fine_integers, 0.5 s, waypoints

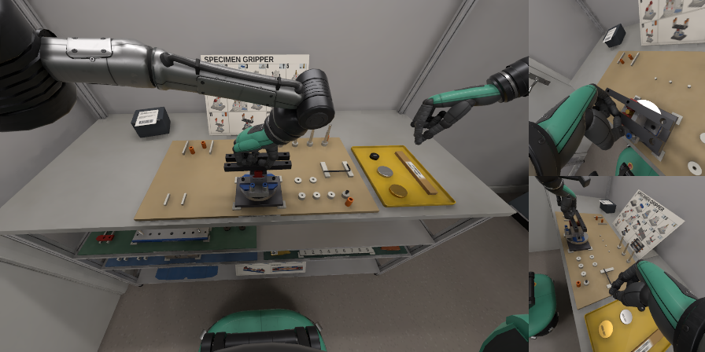R 475 -398 204, -24 24 -94, 71 70 0, 0, tips 10 47 123, 22 47 123, 6 44 67, -10 41 60, -22 41 54. L 459 -4 150, 1 1 -100, -52 -86 -1, 0, tips 17 -35 106, 19 -55 107, 7 -44 71, -10 -40 64, -21 -39 58. Base. Head -3 40. Camera 146 -5 458, 67 -4 -74, -5 -100 1
47499,-39805,20371,-10840,-26000,-1932,0,972,4716,12338,2181,4698,12281,606,4425,6744,-967,4123,5995,-2154,4057,5446,45940,-376,15004,-30142,8365,-72,0,1731,-3537,10562,1872,-5466,10723,653,-4393,7120,-990,-3989,6372,-2145,-3936,5773,0,0,0,-517,6956

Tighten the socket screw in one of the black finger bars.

47506,-39795,20369,-10841,-26000,-1931,40,1067,4595,12349,2227,4851,12287,608,4415,6694,-975,4118,5996,-2107,4062,5426,46220,-324,14904,-24762,19132,-11,0,1953,-4964,9797,2174,-4272,9958,659,-4405,6690,-989,-4037,6087,-2100,-4039,5491,-15,1,0,-517,6949
